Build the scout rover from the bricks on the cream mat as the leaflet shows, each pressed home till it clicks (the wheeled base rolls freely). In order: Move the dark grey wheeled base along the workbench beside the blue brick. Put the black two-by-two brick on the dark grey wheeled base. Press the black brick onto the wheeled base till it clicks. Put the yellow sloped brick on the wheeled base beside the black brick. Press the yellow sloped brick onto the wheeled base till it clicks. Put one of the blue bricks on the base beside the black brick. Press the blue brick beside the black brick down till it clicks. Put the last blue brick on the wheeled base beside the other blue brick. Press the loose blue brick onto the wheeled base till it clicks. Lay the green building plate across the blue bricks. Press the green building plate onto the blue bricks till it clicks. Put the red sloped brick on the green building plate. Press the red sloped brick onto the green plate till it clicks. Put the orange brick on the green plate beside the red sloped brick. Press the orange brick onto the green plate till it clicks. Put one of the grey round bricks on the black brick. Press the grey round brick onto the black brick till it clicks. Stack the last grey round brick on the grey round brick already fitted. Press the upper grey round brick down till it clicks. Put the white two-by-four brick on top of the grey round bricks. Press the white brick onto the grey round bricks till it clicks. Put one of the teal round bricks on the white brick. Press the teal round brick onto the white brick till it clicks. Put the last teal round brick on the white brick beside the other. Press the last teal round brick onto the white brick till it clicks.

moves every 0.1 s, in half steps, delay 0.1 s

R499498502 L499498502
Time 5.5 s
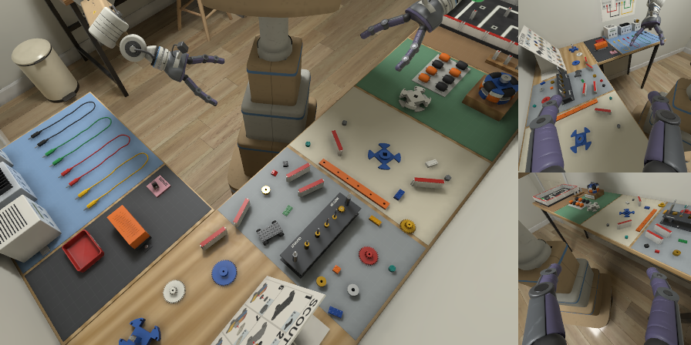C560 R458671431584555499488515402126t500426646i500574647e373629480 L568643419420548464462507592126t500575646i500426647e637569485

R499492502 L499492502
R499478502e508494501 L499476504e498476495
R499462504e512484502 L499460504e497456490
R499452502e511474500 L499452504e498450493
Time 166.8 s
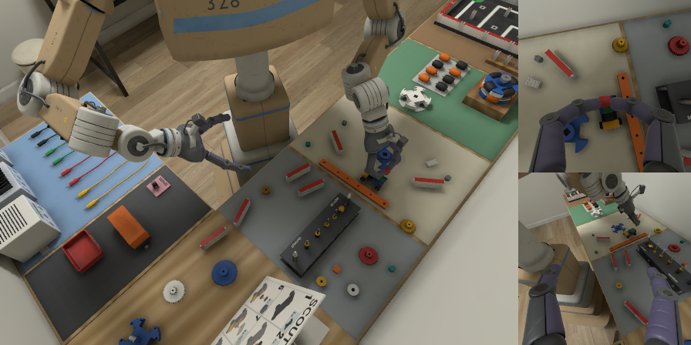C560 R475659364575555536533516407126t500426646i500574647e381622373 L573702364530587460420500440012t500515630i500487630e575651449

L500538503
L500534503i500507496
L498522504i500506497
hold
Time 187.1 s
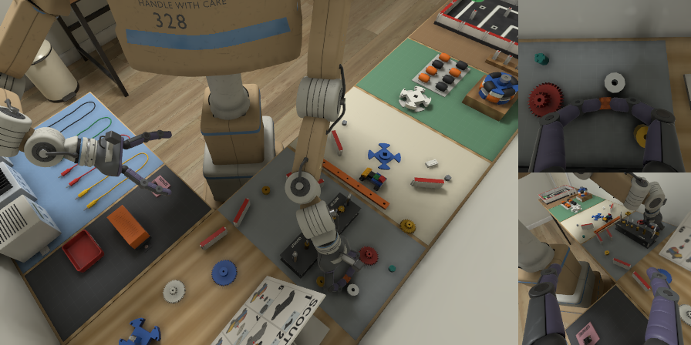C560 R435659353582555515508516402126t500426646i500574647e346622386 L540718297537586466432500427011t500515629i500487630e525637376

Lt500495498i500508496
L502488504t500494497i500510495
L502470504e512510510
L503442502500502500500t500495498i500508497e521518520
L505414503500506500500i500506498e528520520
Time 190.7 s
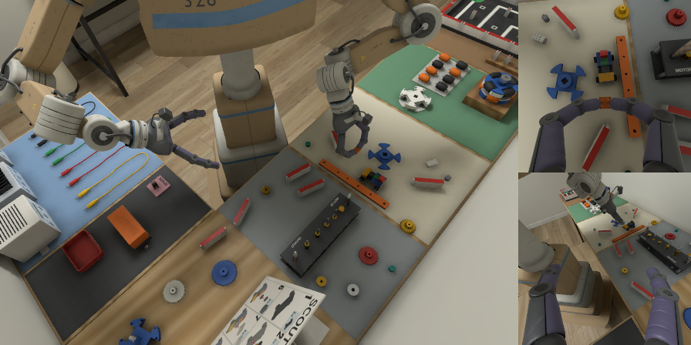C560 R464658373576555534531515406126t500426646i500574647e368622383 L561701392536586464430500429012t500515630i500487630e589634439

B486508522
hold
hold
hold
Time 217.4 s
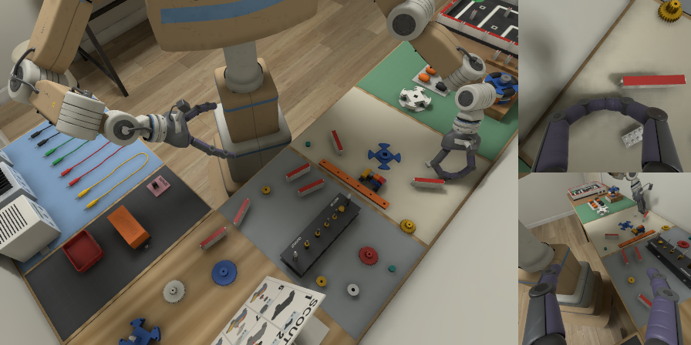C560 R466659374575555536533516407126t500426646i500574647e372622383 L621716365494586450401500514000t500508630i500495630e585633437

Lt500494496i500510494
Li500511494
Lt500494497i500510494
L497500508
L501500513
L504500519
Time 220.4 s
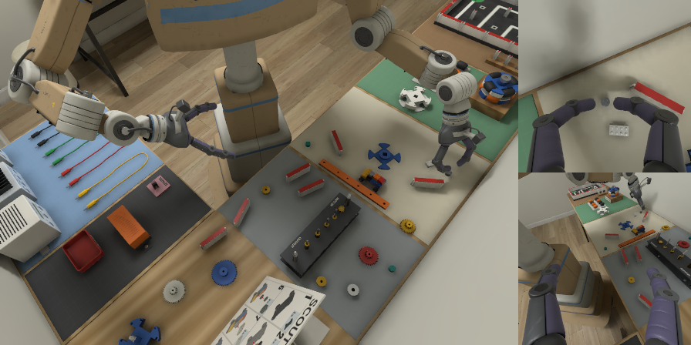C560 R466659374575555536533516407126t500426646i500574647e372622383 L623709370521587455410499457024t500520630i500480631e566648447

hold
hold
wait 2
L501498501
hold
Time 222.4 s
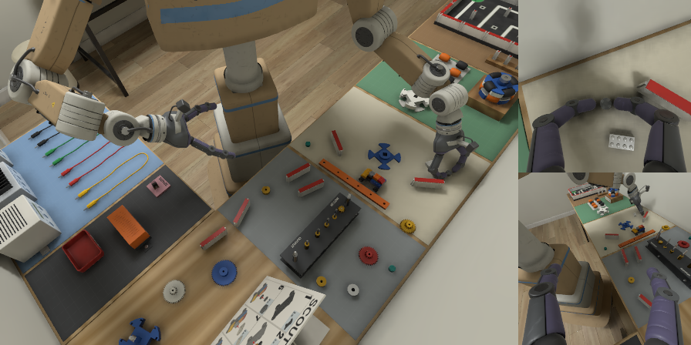C560 R466659374575555536533516407126t500426646i500574647e372622383 L623718370523586455410501456023t500520630i500481631e568647445

Li500505500
Lt500497500i500505500
Li500505500
Lt500502500i500501500
Lt500499499i500504498
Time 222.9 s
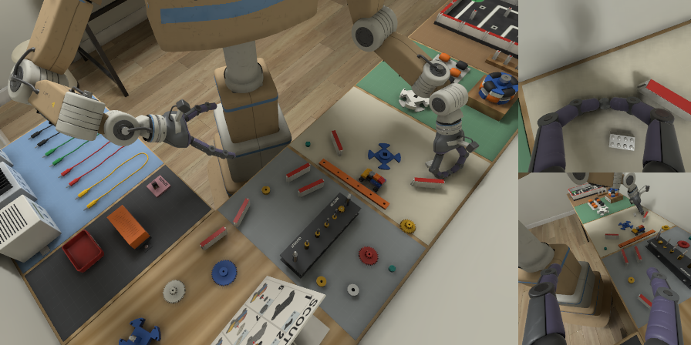C560 R466659374575555536533516407126t500426646i500574647e372622383 L623718370523586455410501456014t500516630i500486631e568647446

Lt500496497i500508495
Lt500493496i500511493
Lt500495498i500508496
Lt500497499i500505499
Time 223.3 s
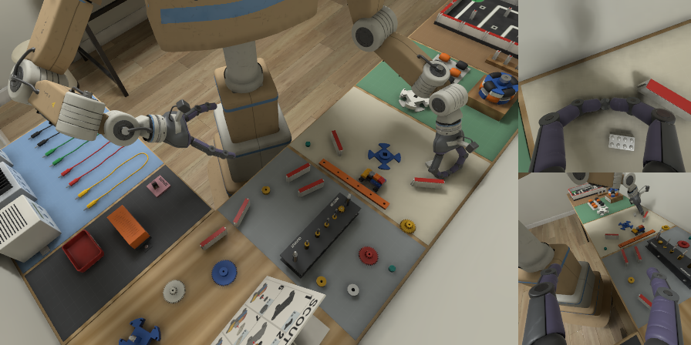C560 R466659374575555536533516407126t500426646i500574647e372622383 L623719370522587455410500456011t500515629i500487629e568647446

Lt500498500i500504500
Li500504499
L499496501
L499482501t500497499
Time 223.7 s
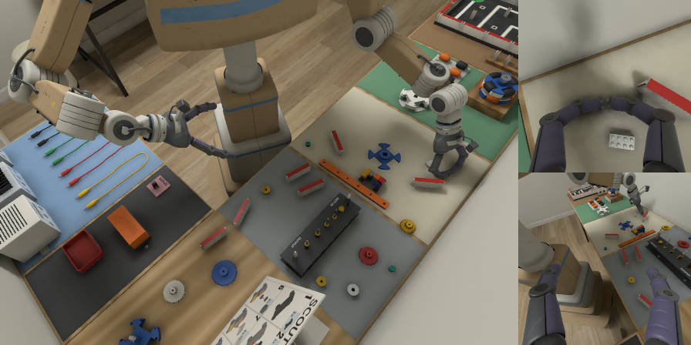C560 R466659374575555536533516407126t500426646i500574647e372622383 L623718370522587455410500456012t500516630i500487630e568647446

L496462501
L482444501500498500500t500496499i500505498
L462432500500496500500
L429444500500494500500t500496498i500507497
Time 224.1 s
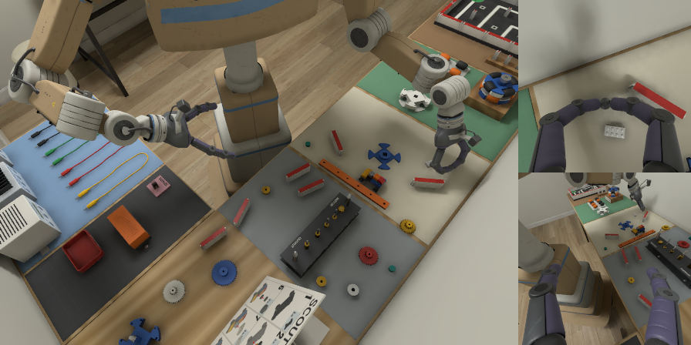C560 R466658374575555536533516407126t500426646i500574647e372622383 L617706370524586456411501454012t500515630i500487631e562650448

L401460499500492500500t500495497i500508496
L385478497500492500500t500494497i500509495
L380490497500492500500t500494497i500510495
L383496497500492500500t500493496i500511494e504504537
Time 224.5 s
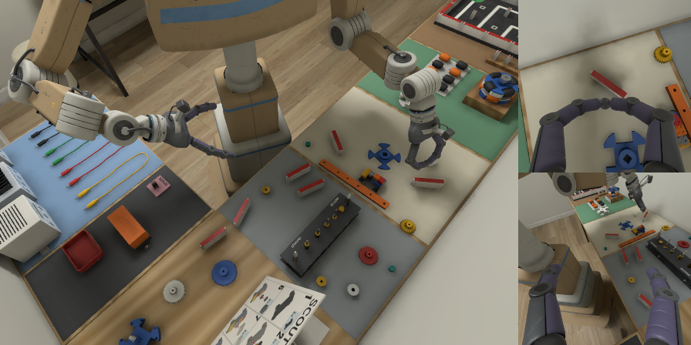C560 R466659374575555536533516407126t500426646i500574647e372622383 L595702369526586457414501449011t500515630i500487630e553654457

L383502497500492500500i500512493
L390508499500494500500t500492496
L400512501500496500500t500495498i500509496
L432516500500496500500t500497499i500506498
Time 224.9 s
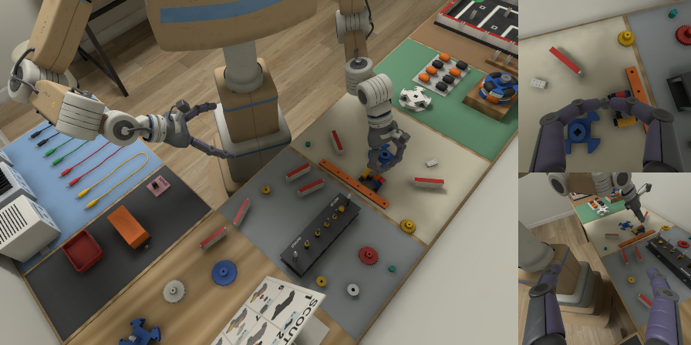C560 R466659374575555536533516407126t500426646i500574647e372622383 L572704368529586458417501445011t500514630i500487630e557653459

L463520501
L483514502i500506497
hold
hold
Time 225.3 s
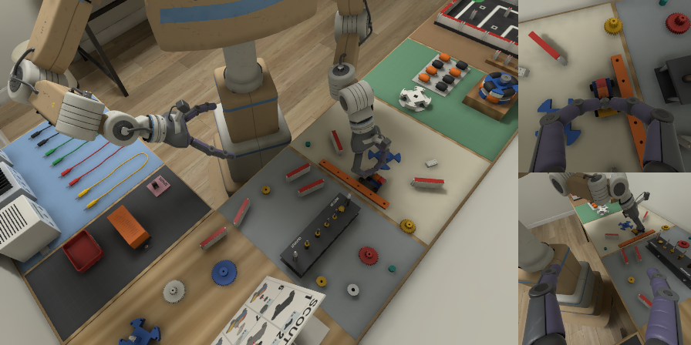C560 R466659374576555536533516407126t500426646i500574647e372622383 L567707368529586459417501444011t500515630i500487631e556653458

hold
L501500501
L501502501500500503500
L500502503
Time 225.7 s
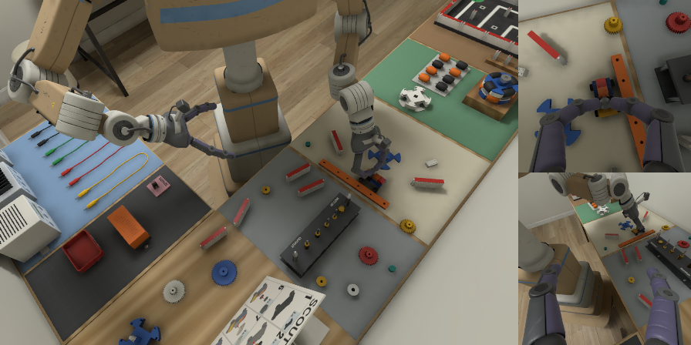C560 R466659374575555536533516407126t500426646i500574647e372622383 L567708368528587459417501444011t500515630i500487631e555653458

L500502503
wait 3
L501498501
hold
L501498501499500499500
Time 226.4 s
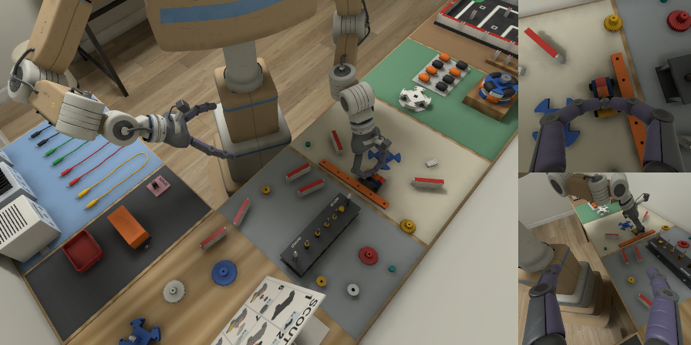C560 R466659374576555536533516407126t500426646i500574647e372622383 L567708368528587459417500444011t500515630i500487631e555653458

hold
L501500501
L501502501
L500502503
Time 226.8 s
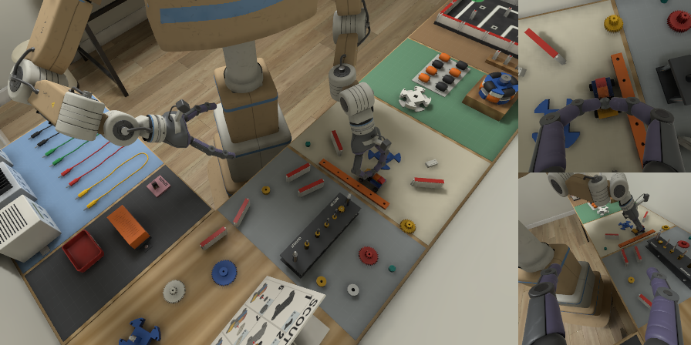C560 R466659374575555536533516407126t500426646i500574647e372622383 L567709368529586458417501444011t500515630i500487631e555653458

L500502503
L499500501
Lt500496498i500507497
L499500499t500495498i500509496
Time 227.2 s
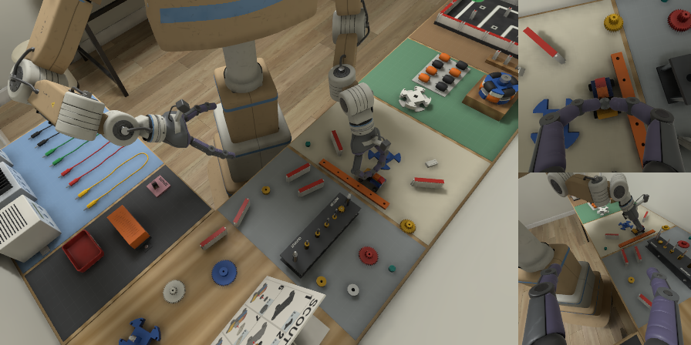C560 R466659374575555536533516407126t500426646i500574647e372622383 L567709368529586458417500444011t500515630i500487630e554653458

L497500497t500494497i500510495
Lt500494497i500511495
Lt500493497i500512494
Lt500493496i500513493
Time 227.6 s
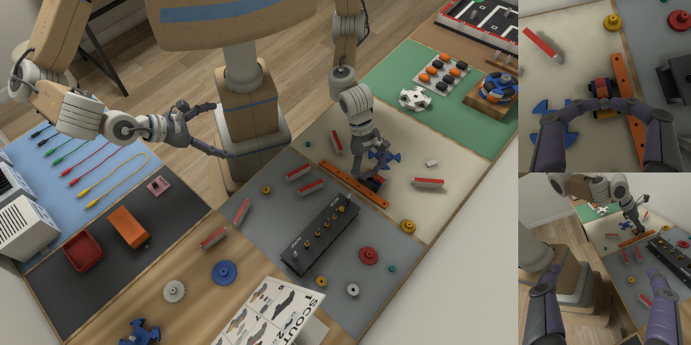C560 R466659374575555536533516407126t500426646i500574647e372622383 L567709368529586458417500444011t500514629i500487630e554653458

hold
hold
hold
L500498503t500496498i500508496
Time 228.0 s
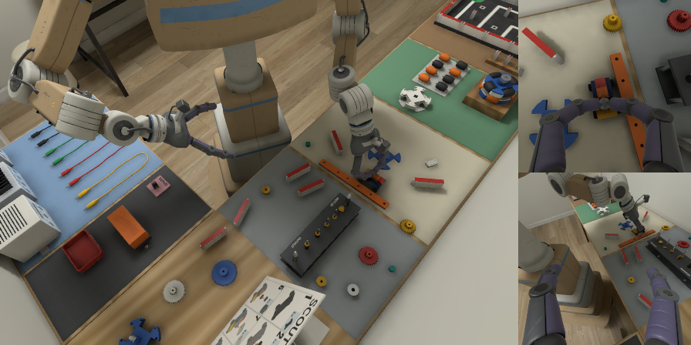C560 R466659374576555536533516407126t500426646i500574647e372622383 L567709368529586458417500444010t500514629i500487630e554653458

L500496503t500499500i500501500
Lt500502500i500498500
L501494501t500504500i500496500
L501482501
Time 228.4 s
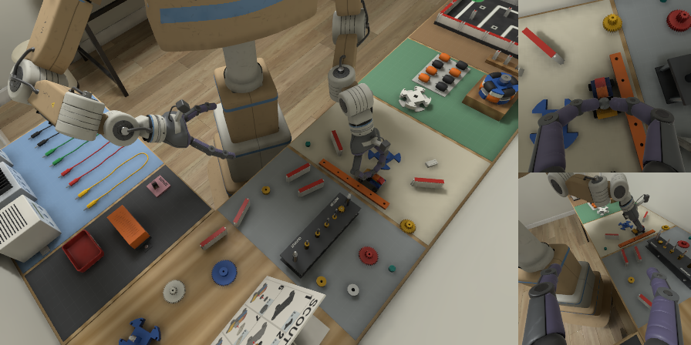C560 R466659374576555536533516407126t500426646i500574647e372622383 L566709368529586458417501444017t500517630i500484631e554653458

L500472503
L500480503
Li500499500
hold
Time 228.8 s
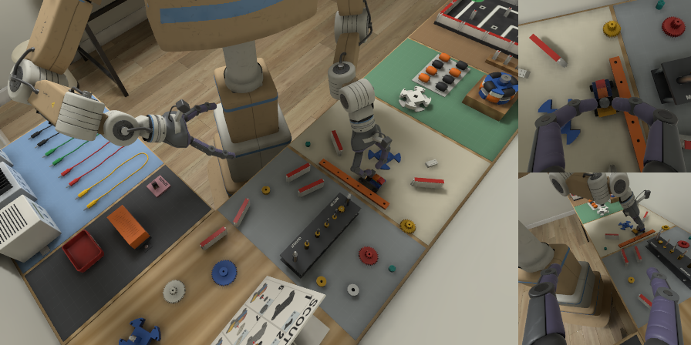C560 R466659374575555536533516407126t500426646i500574647e372622383 L566706368529586458417500444020t500518630i500482631e556653458

hold
L503498503t500495501i500505500
L503498503501500501500
L503498503i500505500
Lt500497500i500505500
Lt500497500i500505500
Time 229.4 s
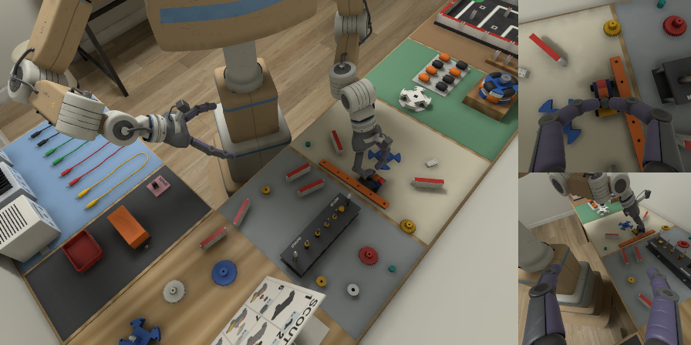C560 R466659374575555536533516407126t500426646i500574647e372622383 L567706368528587459417500444009t500513630i500488631e556653458

Lt500497500i500505500
L501502501t500496500i500505500
L501506501t500496500i500505500e500500500
L500510503t500496500
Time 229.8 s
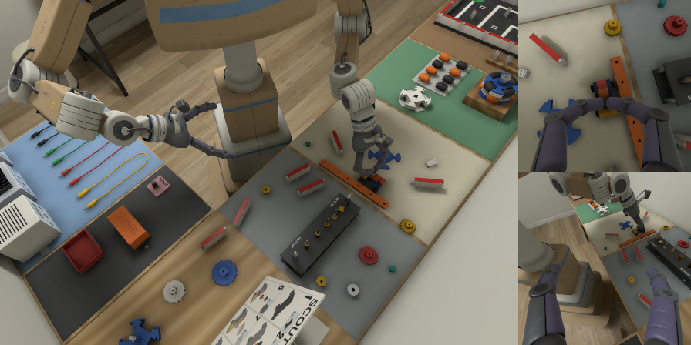C560 R466659374576555536533516407126t500426646i500574647e372622383 L567707368528587459417500444000t500509631i500493631e556653458

L500512503t500500499i500501499
L500518503t500495496i500508495
L503522503t500491494i500515491
L503524503t500488493i500519488
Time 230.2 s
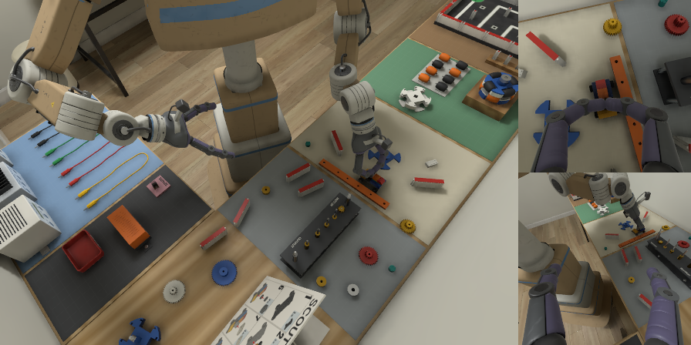C560 R466658374576555536533515407126t500426646i500574647e372622383 L567708367528586458417500444000t500507628i500495628e555653457

L503526506i500518490
L501528507
L501524507
L500514508
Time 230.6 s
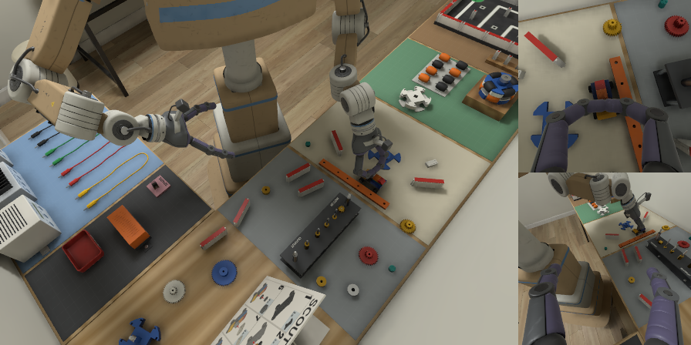C560 R466659375576555536533515407126t500426646i500574647e372622383 L567708367528586458417500444000t500507627i500495627e554653457

L501502510
L501490507
L503480506
L500482506t500490494i500516490
